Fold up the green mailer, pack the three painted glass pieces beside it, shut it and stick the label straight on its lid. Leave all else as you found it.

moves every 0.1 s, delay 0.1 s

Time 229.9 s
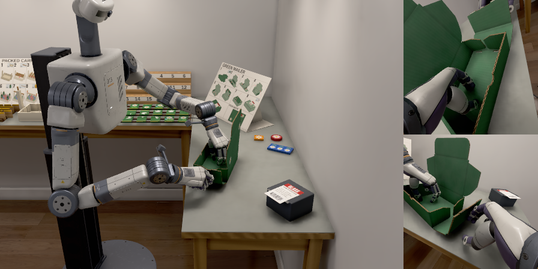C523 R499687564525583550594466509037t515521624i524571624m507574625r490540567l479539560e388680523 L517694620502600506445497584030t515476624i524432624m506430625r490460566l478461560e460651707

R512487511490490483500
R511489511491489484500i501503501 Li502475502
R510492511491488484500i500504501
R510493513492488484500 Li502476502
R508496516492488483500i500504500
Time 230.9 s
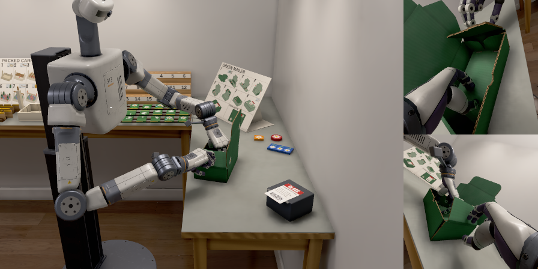C523 R505679580548575545555434551039t515520624i524575625m507574625r490540567l479539560e400672506 L517694620502600506445497584030t515476624i523432624m506430625r490460566l478461560e460651707

R507501511501478499500e536481477
R507502511500478500500i500499500 Li503477502
R507502511499477501500
R506503512498478502500
R506504510494481504500i500499500
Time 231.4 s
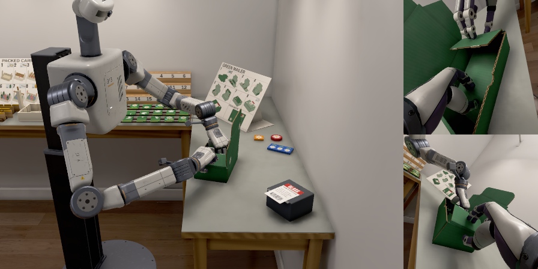C523 R506679585531575559533434567038t515520624i524574626m507574625r490540567l479539560e415667501 L517694620502600506445497584030t515476624i524432624m506430625r490460567l478461560e460652707

R505506509488486506500
R506508506482491507500 Li503477503
R505510505480496508500
R505511504479499508500
R505511504479500508500
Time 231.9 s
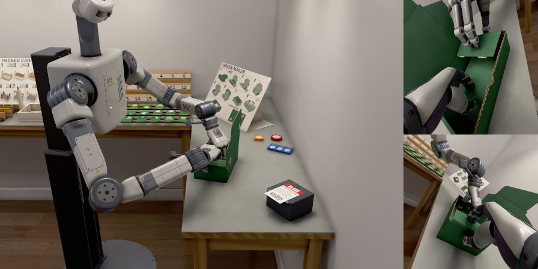C523 R506681587516588545528453583038t515520624i524573626m507574625r490540567l479539560e427661500 L517694620503600506445497584029t515476624i524433625m506430625r490460566l478461560e460651707

R505510504478500508500m499499501
R505509504479500507500 Li502476502
R505509504479500507500
R505510504479500507500 Li502475501
R504508503482501506500
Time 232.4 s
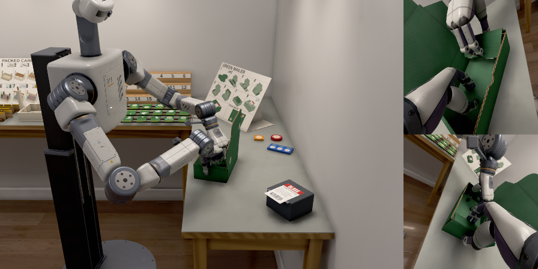C523 R507686588504600509532490594038t515520624i524573626m506573626r490540567l479539560e443652504 L517694620502600505445497584029t515476624i523433625m506430625r490460566l478461560e460651707

Rm501499500 Li503474501
R503503500
R503503499500500501500
hold
hold
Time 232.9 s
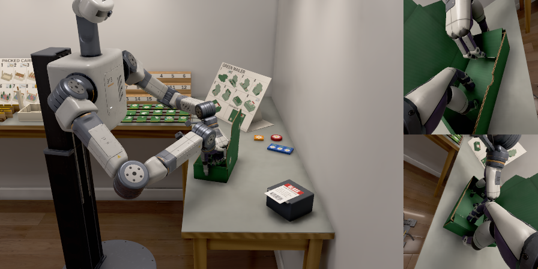C523 R507687588501600500533500594038t515520624i524573626m507573626r490540567l479539560e447651506 L517694620502600505445497584030t515476624i524432625m506430625r490460566l478461560e460651707

R502502498t500505500i500494500
R502502497
R502502496t501500500i500497500
R502501496t501506499i499495499m499494499r500500499l500500499
R502501496m499495499r500500498l500500498
R502501495t500507499i499494499m500494499r500500497l500500498
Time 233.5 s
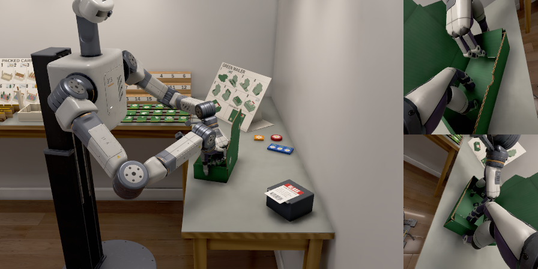C523 R507686588501600500533500594032t515525624i524571626m506572626r490540566l479539559e446650505 L517694620502600505445497584030t515476624i524432625m506430625r490460566l478461560e460651707

R502501495i499495499m500495499l500500498
R502501495i500494499m500495499
R501501496t500503500m500495499
R502501495r500501499
R502501495t500502500
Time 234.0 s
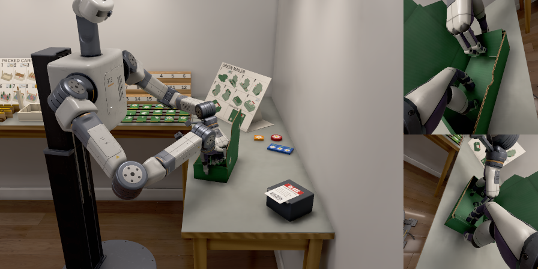C523 R506686586501600500533500594023t516531623i524568626m506569625r490540563l478539557e446650504 L517694620502600505445497584030t515476624i524432625m506430625r490460566l478461560e460651707

R502502495i499496499
R502502496
Li502475502
hold
hold
R503502499 L503502499500500500500
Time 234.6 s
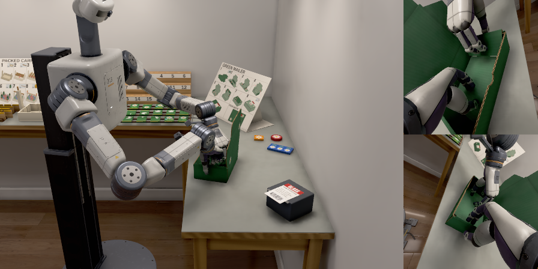C523 R506686586501600500533499594022t516532623i524568626m506569626r490541563l478539557e445650503 L517694620502600505445497584030t515476624i523432625m506430625r490460566l478461560e460651707

hold
Rt500502499i500494499m500495499
Rt500505498
Rt500507498r500500499l501500499 Li500499500
Rt500509498i499496499m500497499 Li500503500
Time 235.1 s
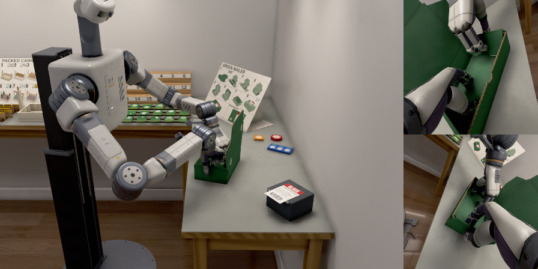C523 R507686585500600500533500594019t516531623i524564625m506565625r490541563l478539557e445650503 L517693620503600504446498584041t515476624i525410627m506430625r490460566l478461560e460651707

Rt501510498 Li500507500
Rt501511497i499495499m500496499r500500499l500501499 Lt500499500i500510500
Rt501512497i500494499m499495499 Li500512500
Rt501513496i499493498m499494498 Li499515500
Rt501514496i499492498r499500499l500500499 Li499518499
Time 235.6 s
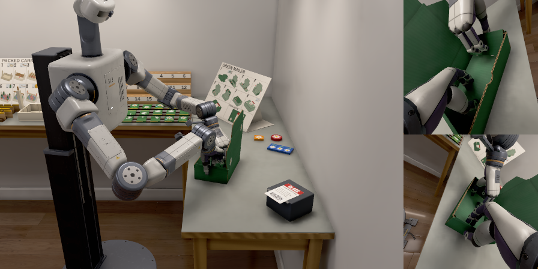C523 R507686585500600500533500594017t516532623i524563625m506564625r490541561l479540555e445650503 L518693619503600504445498584037t515476624i525417627m506430625r490460567l478461560e460651707

Rt501515495i499491497m500493497 L499505502502500501500i498518498
R499501500t501516495r500501499 L497513504504499502500i498516497
R498501499t501517494i499491497m500492497r500501499 L496520505506499503500i498512497
Rt502518494i499490497r500501499l500500499 L495521506506499504500
R499501499 Li499506499
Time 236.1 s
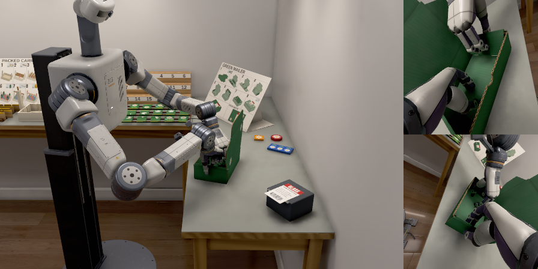C523 R506686585501600501533499594015t516534623i524564625m506564625r490542560l478540554e445650503 L517694619502600506444496583028t515475624i523434624m506431625r490460566l478461560e461652706

Rt502518494i498488497m499489496r500500499
Rt502518493i498487496r500500499l501501499 Lt500501500i500502501
Rt502519492i498486495m499488495 Lm501500501
Li500501502m501500502
R501502500499499501500t502521492i498485495m500488495r500501498l500500499 Li500500502
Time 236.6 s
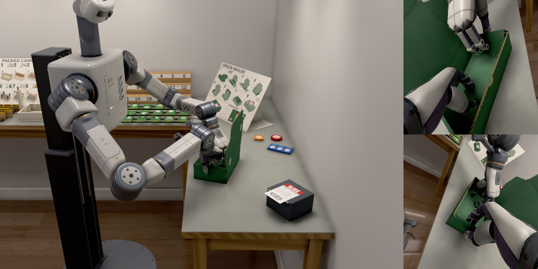C523 R506686585501600501533499594013t515535623i524563625m506564625r490542559l479541553e445650503 L517694619502600506444496583027t515475624i523435623m506431624r490460566l478461560e461652706

R501505500498499501500 Li500498502
R501508501497500502500t502519493i497487496r500501498l500501498 L496520507i501497502
R501512501496500502500t502517493m500490496 Li501497502
R501514501496500502500t502516494i498489496m500491496 Li501496502
R501517501496500502500m500492497 Li501495502m500500501
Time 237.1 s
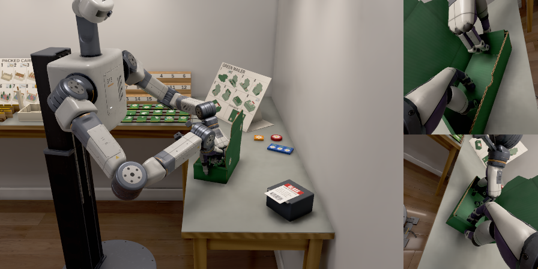C523 R506687585500600498533502594012t515535623i523562625m506562624r490543557l478542551e446650504 L517694619502600506444496583028t515476624i523435625m507430626r490460566l478461560e461652706

R501519501496500502500t502515495i499491497m500494498 Li501494502
R501519501496500502500i499494498m500496499r500500499
R502519501496500503500t502516494i499495499m500498500 Li501493502
R502519501496500503500t502515495i499494499m499496499 Li501492502
R501519501 Li501491502
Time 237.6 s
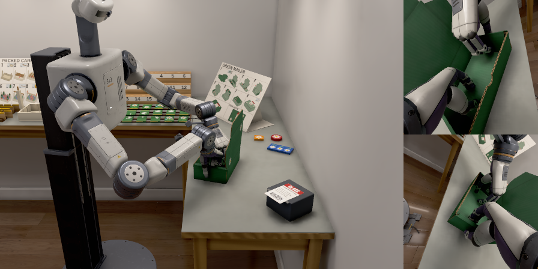C523 R506690585499600492533508594008t516534623i523557624m506558623r490543554l478542551e447650506 L517694619503600506444496583029t515476624i523434625m506429626r490460566l478461560e461652706

R501518500498500502500i500496499
Rt501516495 Li502491502m500502500
Li502490502
Lm500503500
Li502490502
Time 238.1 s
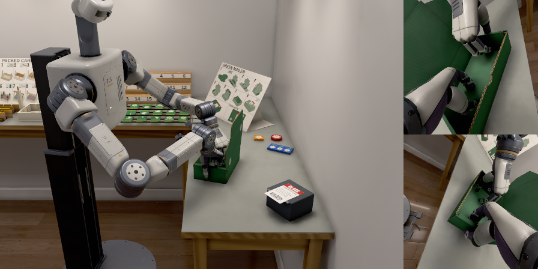C523 R506691585499599490532510594007t516533623i523555623m506555622r490543553l478542551e448650507 L517694620503600506444496583030t515476624i523433625m506429626r490460566l478461560e461652706

Li502489502m500503500
R500516500500500503500
R501518500497500504500 Li502489503m500502500
R501520501494501505500
R501520501495501505500 Li502488503
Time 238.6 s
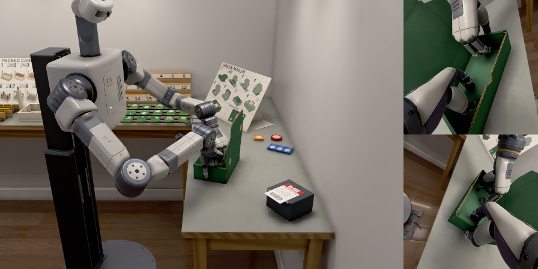C523 R506691585498599486532514594006t516533623i523554623m506555622r490543552l478542551e450649508 L517694620502600506444496583028t515476624i523432625m506432625r490460566l478461560e461652706

Lm500499500
hold
Li503488503
Li503487503m500499500
hold
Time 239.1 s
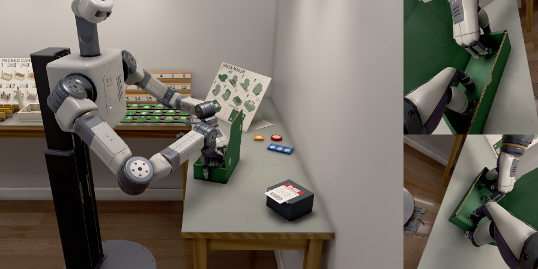C523 R506692586497598483532517593006t516533623i523554623m506555622r490543552l478542551e451649509 L517693620502600506444496583029t515476624i524432625m506431625r490460566l478461560e461652706

hold
R500512499
R500508499t501512496r500500502 Li502486502
Rt500504499r500500501
R501508500t500499500i500501500m500501500r500500499 L498521504505500503500
Rt500497500i500503500m500504500r500499500
